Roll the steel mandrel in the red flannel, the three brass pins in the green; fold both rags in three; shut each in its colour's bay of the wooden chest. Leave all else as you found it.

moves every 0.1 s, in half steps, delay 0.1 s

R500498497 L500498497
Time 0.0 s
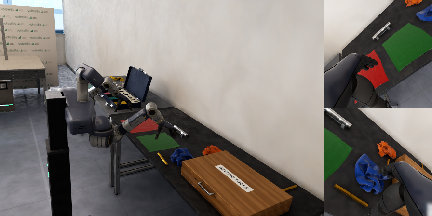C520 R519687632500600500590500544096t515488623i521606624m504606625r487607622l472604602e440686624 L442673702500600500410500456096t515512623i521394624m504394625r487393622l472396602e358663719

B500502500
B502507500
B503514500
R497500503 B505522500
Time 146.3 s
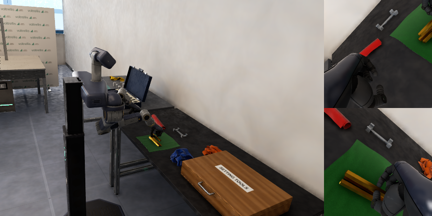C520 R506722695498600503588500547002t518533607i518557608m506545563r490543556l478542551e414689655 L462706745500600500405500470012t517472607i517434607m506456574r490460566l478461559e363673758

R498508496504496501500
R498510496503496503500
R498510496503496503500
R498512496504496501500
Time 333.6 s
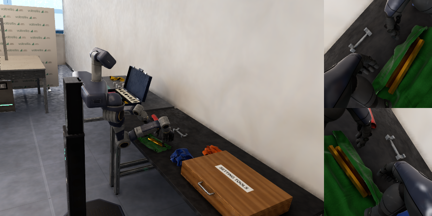C520 R524724680500600500535500594081t515499624i521594625m504595625r487595621l473592608e449704642 L498724707500600500406500467080t515501625i521406626m504406625r488406622l472404607e413697744

R497518497 L496518496499500499500
R496518496e493502499 L496518496e492502500
R494512495e494502500 L495512493500500500500e497500503
R494504492 L493504493e499502499
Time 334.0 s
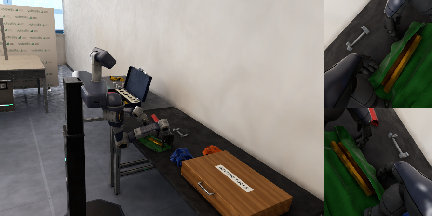C520 R523727679500600500535500594081t515499624i521594625m504595625r487595621l473592608e448705641 L497727706500600500406500467080t515501625i521406626m504406625r488406622l472404607e411698744

R491498489 L490498491
R487494488 L487494488
R485490487 L485490487
R488488487 L488488487
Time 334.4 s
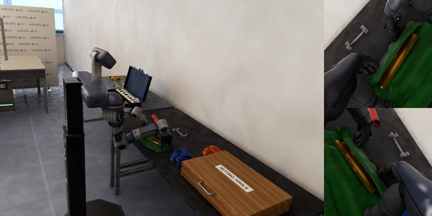C520 R521727678500600500535500594081t515499624i521594625m504595625r487595621l473592608e446706640 L495727705500600500406500467080t515501625i521406626m504406625r488406622l472404607e411698743

R489490488 L489490488
R489492488 L489492488
R485494487 L488494487
R484496485i500498500 L485496487
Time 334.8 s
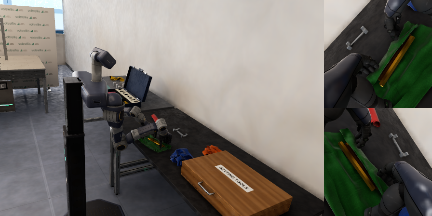C520 R519725675500600500535500593081t515499624i521596625m504595625r487595621l473592608e445707638 L492725702500600500406500467081t515501625i521405625m504406625r488406622l472404607e411699742

R486498485 L484498485
R488498487 L486498485i500501500
R487500488 L486500485
R486500485 L485500487i500501500
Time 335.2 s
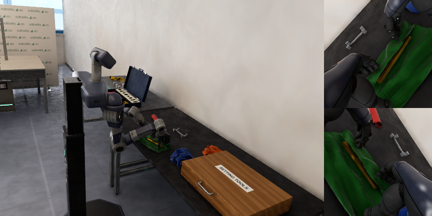C520 R516724672501600500535499593081t515499624i521594625m504595625r487595621l473592608e443708635 L489724699500600500406500467081t515501625i521406625m504405625r488406622l472404607e410700741

R486500485 L485500487
R487500488m500499500 L488500487
R490500491 L488500489
R491500492 L491500492e500496503
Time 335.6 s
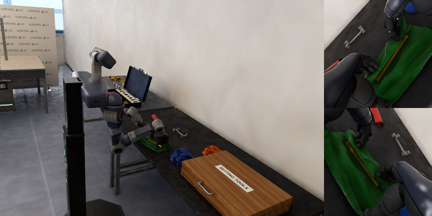C520 R514725670500600500535500594080t515499624i521594625m504594625r487595621l473592608e442710632 L487724697500600500406500467080t515501625i521406625m504406625r488406622l472404607e409701740

hold
hold
hold
hold
R497500495 L497500495
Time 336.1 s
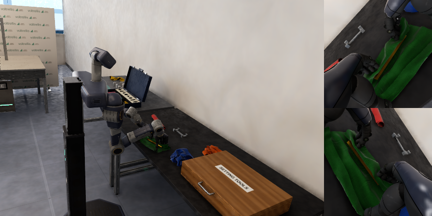C520 R513725669500600500535500594080t515499624i521594625m504594625r487595621l473592608e441710631 L486725696500600500406500467080t515501625i521406625m504406625r488406622l472404607e409700741

R494500492 L492500491
R490498491 L491500486
R487498488 L491500484
R486500485 L489500482
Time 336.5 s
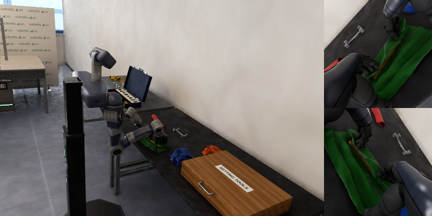C520 R511724667500600500535500594080t515499624i521594625m504594625r487595621l473592608e440711629 L485725694500600500406500467080t515501625i521406625m504405625r488406622l472404607e410701739

R486502485499498501500 L489500482
R487504488 L489502482
R488506487i500501500e491506489 L488504484
R486508485 L488506484
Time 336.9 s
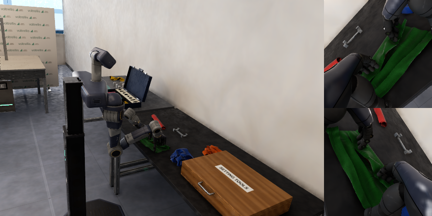C520 R509725665500600500535500594080t515499624i521594625m504594625r487595621l473592608e438712625 L483725690501600500406501467081t515501625i521406625m504405625r488406622l472404607e410702738

R485510487 L488506484
R487506488 L489504485
R487502488 L488502487
R491498489 L490498491
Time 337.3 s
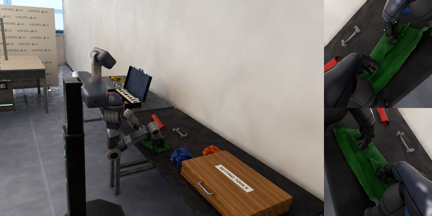C520 R506727662500600500535500594080t515499624i521595625m504594625r487595621l473592608e437714619 L480726687500600500406500467080t515501625i521406625m504406625r488405622l472404607e410703736

R493494493 L493494496
R493488496 L494490498
R494484495 L494486498
R496480496 L494482498
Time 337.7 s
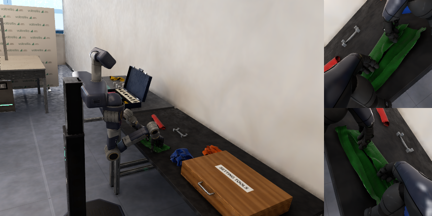C520 R505725661500600500535500594080t515499624i521595625m504594625r487595621l473592608e437714619 L479724687500600500406500467080t515501625i521406625m504406625r488405622l472404607e410703736

R497476497 L496478499
R497478497 L496480499
R497482497 L499484499
R499490499
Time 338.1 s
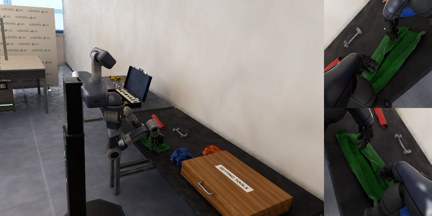C520 R504720660500600500535500594080t515499624i521595625m504594625r487595621l473592608e438713623 L479720687500600500406500467080t515501625i521406625m504406625r488405622l472404607e413703735

hold
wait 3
R497500500
hold
hold
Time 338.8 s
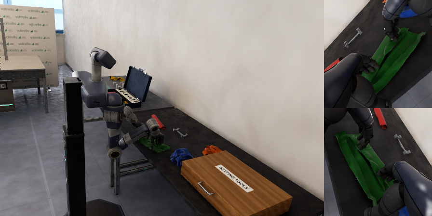C520 R504720661500600500535500594080t515499624i521595625m504594625r487595621l473592608e438713623 L479720687500600500406500467080t515501625i521406625m504406625r488405622l472404607e413703735

hold
R499498499500502500500t500508500i500491500m500491500r500491500l499491501 L499496501500498500500t500492500i500508500m500508500r500508500l500505502
R500496497t500512500i500487500m500488500r500487500l499487501 L498494506500494500500t500489500i500512500m500512500r500511500l500508503e507496504
R500496497501502499500t500512500i500487500m500488500r500487500 L496492507500490500500t500489500i500512500m500512500r500511500l500508502e507496501
R501496496501504499500t500511500i500488500m500488500r500488500l500490500 L496492510500488500500t500490500i500512500m500512500r500512500l500513501
